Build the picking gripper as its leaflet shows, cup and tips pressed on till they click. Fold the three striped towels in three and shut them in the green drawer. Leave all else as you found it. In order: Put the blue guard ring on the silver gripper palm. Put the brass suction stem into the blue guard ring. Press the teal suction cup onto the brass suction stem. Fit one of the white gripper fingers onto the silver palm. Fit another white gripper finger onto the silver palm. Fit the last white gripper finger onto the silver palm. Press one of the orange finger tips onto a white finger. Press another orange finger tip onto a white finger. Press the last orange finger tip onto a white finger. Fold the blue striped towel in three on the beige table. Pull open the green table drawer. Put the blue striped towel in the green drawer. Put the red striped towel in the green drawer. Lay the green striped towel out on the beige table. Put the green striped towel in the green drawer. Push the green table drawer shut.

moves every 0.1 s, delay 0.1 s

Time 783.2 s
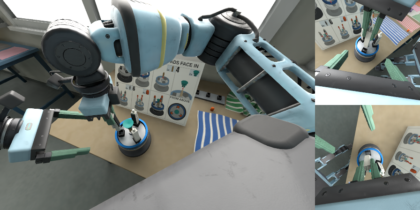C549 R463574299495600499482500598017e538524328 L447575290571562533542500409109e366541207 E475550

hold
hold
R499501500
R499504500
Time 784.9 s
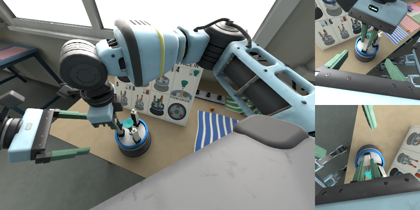C550 R463581299495600500482500598017e537528328 L447575290571562533542500409109e366541207 E475550

R500504500
R500504500
R500503500
R500502500
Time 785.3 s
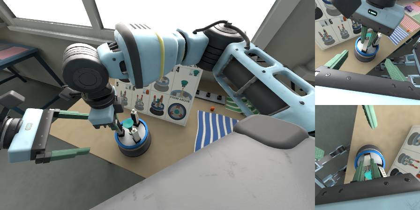C550 R463583299495600500482500598017e537529328 L447575290571562533542500409109e366541207 E475550

hold
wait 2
R500501500
R500502500
R500503500
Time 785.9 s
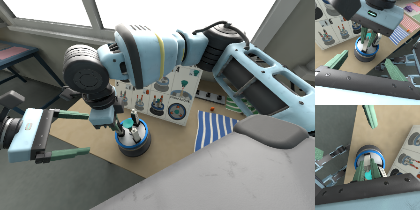C550 R463584299495600500482500598017e537529329 L447575290571562533542500409109e366541207 E475550

R500504500
R500505499
R500505500
R500504500
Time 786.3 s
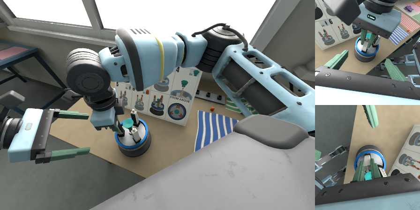C550 R463585299495600499482500598017e537530329 L447575290571562533542500409109e366541207 E475550

R500504500
hold
hold
R500503500
R500501500
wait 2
R500501500500500500517
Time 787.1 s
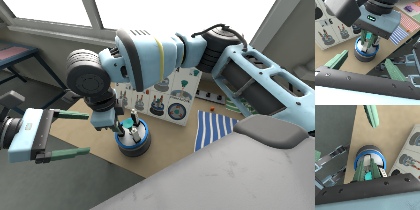C550 R463586299495600500482500598017e537530329 L447575290571562533542500409109e366541207 E475550

hold
hold
hold
hold
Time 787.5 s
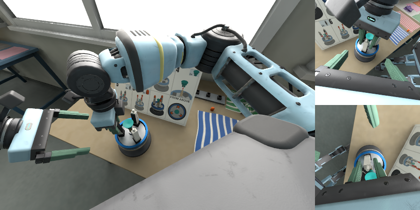C550 R463586299495600500482500598034e537530329 L447575290571562533542500409109e366541207 E475550

hold
hold
hold
R500495500
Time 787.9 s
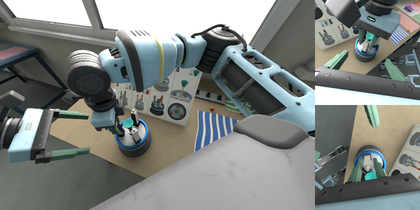C550 R463586299495600500482500598034e537530329 L447575290571562533542500409109e366541207 E475550

R500488500
R500480500
R501474501500500500503e502484498 Le500500500
R507472503500502500500e509482499
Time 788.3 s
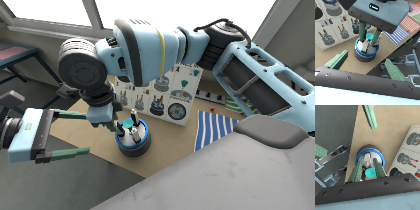C550 R463579299495600500482500598034e537528328 L447575290571562533542500409109e366541207 E475550

R515475506499506500500
R525484509499510501500
R533493512500513501500
R537498514500515501500
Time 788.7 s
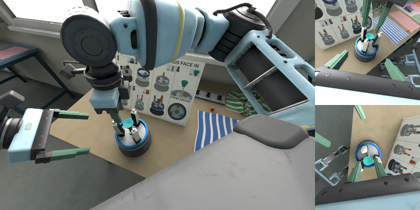C549 R472570302494600500493500600037e545522329 L447575290571562533542500409109e366541207 E475550

R538500515500515501500
R538501515500515501500e543501502
R539501514500515501500e544500499
R539502513500514502500e546504497
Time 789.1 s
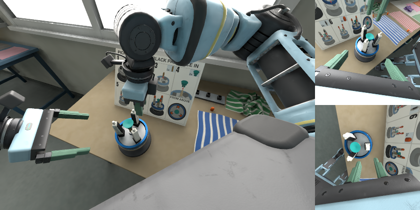C550 R488570309492600502517500599037e563523331 L447575290571562533542500409109e366542207 E475550

R541505513500512502500e547507494
R542507514500511501500e549507491
R543508513501511501500
R543508512501510501500
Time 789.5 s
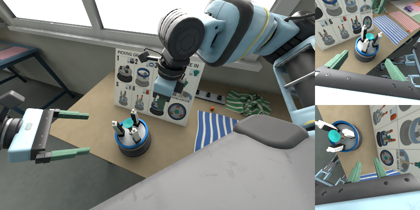C550 R507573315489599504535500594037e585525329 L447575290571562533542500409109e366542207 E475550

R542508512501510501500
R543508513501511501500
R543508513501511501500
R543509513501510502500
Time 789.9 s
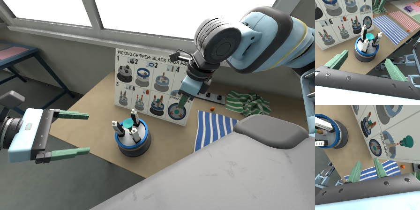C550 R525576321488599507550500587037e606531321 L447575290571562533542500409109e366542207 E475550

R543510513501510502500
R542512514501510501500
R539514514501509500500
R538518516500507500500
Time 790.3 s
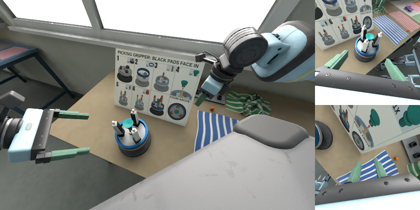C549 R544581327487599510563500578037e624537307 L447575290571562533542500409109e366542207 E475550

R536522517500506500500
R535525517500505500500
R534525518500505499500
R534525518500505499500
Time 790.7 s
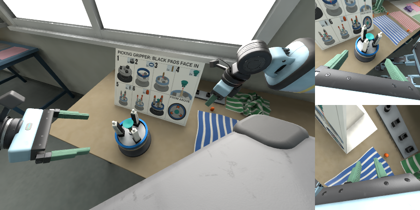C550 R560591334487599511569501572037e634541294 L447575290571562533542500409109e366542207 E475550

R533524517501505500500
R528521514501505500500
R523518512500504500500
R516512509500503500500
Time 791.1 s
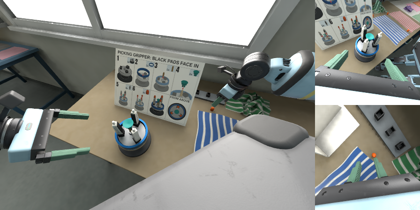C549 R573601342488599512575501567037e638542286 L447575290571562533542500409109e366542207 E475550

R511507506
R506504503
hold
hold
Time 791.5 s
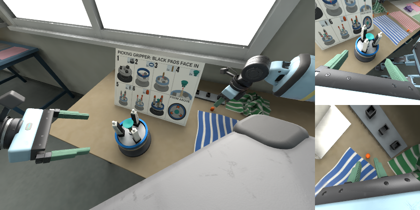C550 R577604344488599513576501565037e639542284 L447575290571562533542500409109e366542207 E475550

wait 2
R499502500
R499506501
R498511501
R498514502501501500496
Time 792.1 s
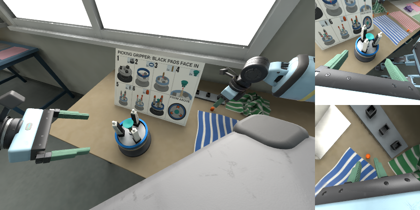C549 R577605344489599513576500565037e639542285 L447575290571562533542500409109e366542207 E475550

R498516502
R498517502500500500497
R499517502
R500515501
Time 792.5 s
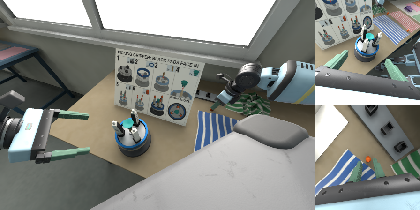C549 R576612345489598513576500565031e638543287 L447575290571562533542500409109e366542207 E475550

R500511500
R500507499
R500504500
R500501500
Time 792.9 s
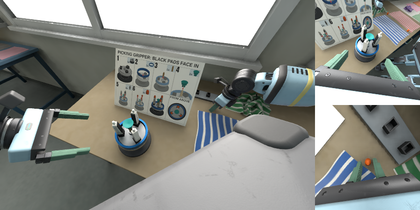C550 R576618345489598513576500565031e637543288 L447575290571562533542500409109e366542207 E475550

hold
hold
R500500500500500500493
hold
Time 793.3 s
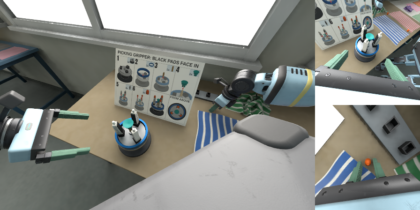C550 R576618345489598513576500565031e637543288 L447575290571562533542500409109e366542207 E475550

hold
R500500500500500500493
hold
R500500500500500500493
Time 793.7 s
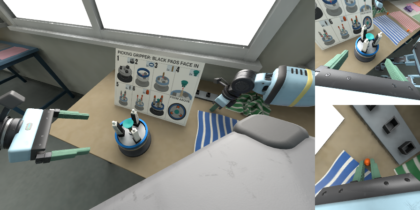C550 R576618345489598513576500565017e637543288 L447575290571562533542500409109e366542207 E475550

hold
hold
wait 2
R500496500
R500491500
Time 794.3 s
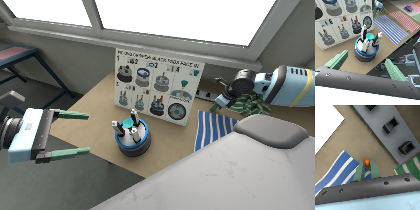C550 R576618345489598513576500565017e637543288 L447575290571562533542500409109e366542207 E475550

R500485500
R499480500
R498474499
R494471496
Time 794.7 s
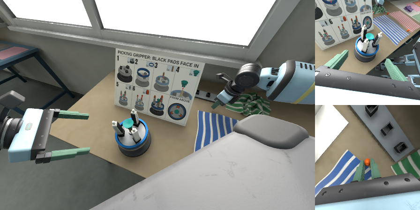C550 R576610345489598513576500565017e638543287 L447575290571562533542500409109e366542207 E475550

R485470492500501500500
R477471488500502500500
R471472485500502500500
R467474484500503500500
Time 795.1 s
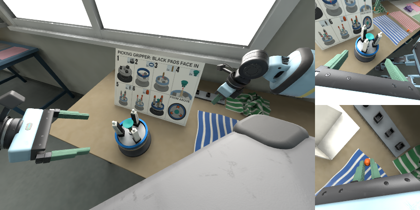C550 R568597341489598514578500563017e638542288 L447575290571562533542500409109e366542207 E475550

R466475483
R466476483499502500500
R466476483499503500500
R466476484500503500500e479492528 Le500500501
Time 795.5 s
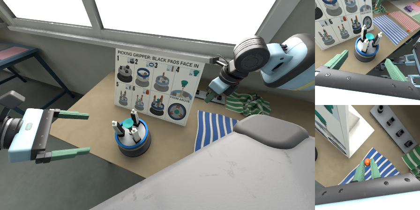C549 R553586333490598514580499560017e632541297 L447575290571562533542500409109e366542207 E475550

R464479485500502501500
R462482486499503501500
R460485487499504501500
R459488489499504500500
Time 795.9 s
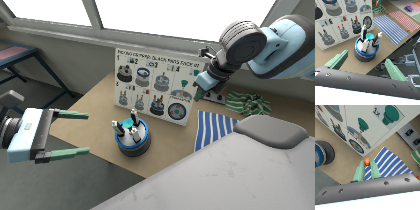C549 R538576326490598514583500556017e621537310 L447574290571562533542500409109e366541207 E475550

R457490489499504500500
R457491490499504501500
R456491490499504501500
R457491490498504501500e454488519
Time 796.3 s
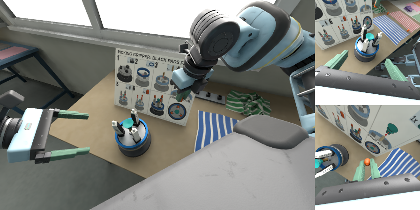C550 R519572321491599514586501551017e601533324 L447574290571562533542500409109e366541207 E475550

R457491490499504501500e453487514
R457491490499504501500e455487511
R458493490499504501500
R458495491499503501500
